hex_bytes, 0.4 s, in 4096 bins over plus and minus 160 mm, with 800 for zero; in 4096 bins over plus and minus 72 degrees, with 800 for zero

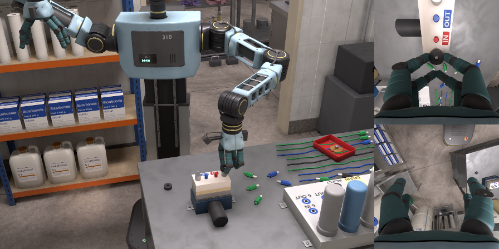R -458 418 1253, 0 100 0, 100 0 -3, 112, tips 19 -66 131, 19 66 131, -19 66 131, -19 -66 131. L 121 765 1053, 0 100 0, -22 0 98, 19, tips 20 17 130, 19 -18 131, -19 -5 126, -19 5 127. Base. Camera 908, -1 50 87, 100 2 0

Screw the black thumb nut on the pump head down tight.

8008047FF8008008000008008008008008008008008008008008008008167AC80280B7FDA65F69800800800800800800800800800800800800800800800
